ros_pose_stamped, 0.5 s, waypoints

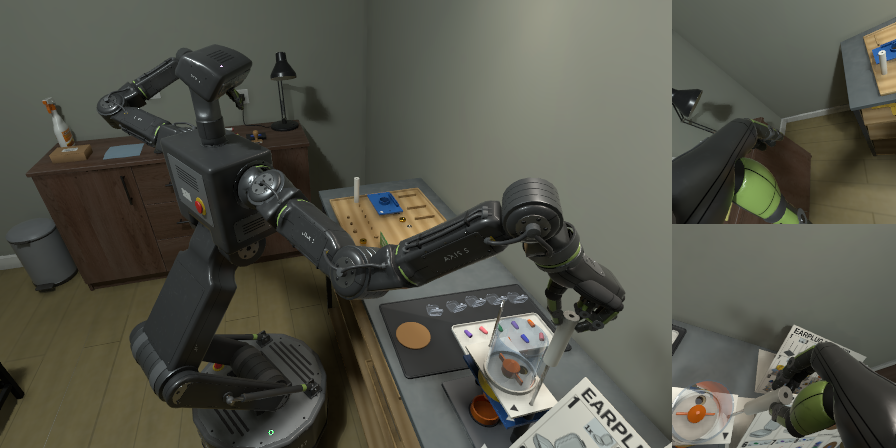R 155 -823 366, 0 0 -100, 62 -79 0, 12, tips 15 32 124, 24 59 125, 6 60 125, -10 43 56, -22 42 51. L 312 482 386, 0 0 -100, -100 0 0, 96, tips 15 12 123, 21 -106 124, 4 -106 125, -13 -107 122, -28 -104 102. Base. Camera -376 -891 815, 56 62 -55, 73 -68 -3
right_pose: {position: {x: 0.1549, y: -0.8234, z: 0.3657}, orientation: {x: 0.945, y: 0.327, z: 0.000, w: 0.002}}
right_gripper: {position: 0.0123}
right_thumb: {thumb_x: 0.0155, thumb_y: 0.0320, thumb_z: 0.1240}
right_index: {index_x: 0.0241, index_y: 0.0587, index_z: 0.1252}
right_middle: {middle_x: 0.0056, middle_y: 0.0598, middle_z: 0.1250}
right_ring: {ring_x: -0.0100, ring_y: 0.0430, ring_z: 0.0558}
right_little: {little_x: -0.0219, little_y: 0.0420, little_z: 0.0510}
left_pose: {position: {x: 0.3116, y: 0.4817, z: 0.3859}, orientation: {x: -0.707, y: 0.707, z: 0.000, w: 0.001}}
left_gripper: {position: 0.0960}
left_thumb: {thumb_x: 0.0150, thumb_y: 0.0120, thumb_z: 0.1231}
left_index: {index_x: 0.0211, index_y: -0.1056, index_z: 0.1242}
left_middle: {middle_x: 0.0040, middle_y: -0.1062, middle_z: 0.1253}
left_ring: {ring_x: -0.0125, ring_y: -0.1069, ring_z: 0.1215}
left_little: {little_x: -0.0281, little_y: -0.1044, little_z: 0.1022}
base: {forward: 0.0000, left: 0.0000, turn_left: 0.000}

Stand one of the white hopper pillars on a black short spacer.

right_pose: {position: {x: 0.1551, y: -0.8223, z: 0.3066}, orientation: {x: 0.945, y: 0.327, z: -0.003, w: 0.004}}
right_gripper: {position: 0.0002}
right_thumb: {thumb_x: 0.0177, thumb_y: 0.0486, thumb_z: 0.1186}
right_index: {index_x: 0.0218, index_y: 0.0480, index_z: 0.1213}
right_middle: {middle_x: 0.0061, middle_y: 0.0525, middle_z: 0.1214}
right_ring: {ring_x: -0.0103, ring_y: 0.0424, ring_z: 0.0560}
right_little: {little_x: -0.0214, little_y: 0.0416, little_z: 0.0510}
left_pose: {position: {x: 0.3117, y: 0.4817, z: 0.3858}, orientation: {x: -0.707, y: 0.707, z: 0.000, w: 0.000}}
